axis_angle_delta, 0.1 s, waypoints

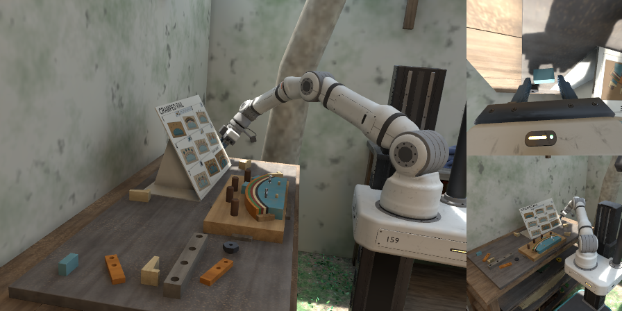R -359 -674 53, 24 -54 -81, 91 41 0, 55. Base. Camera 1165 -223 457, -94 -23 -25, -26 96 7

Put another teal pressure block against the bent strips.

position: 0.0 -0.1 -0.3; rotation: 0.49 0.27 0.83 0.9
base: 0.0 0.0 0.0
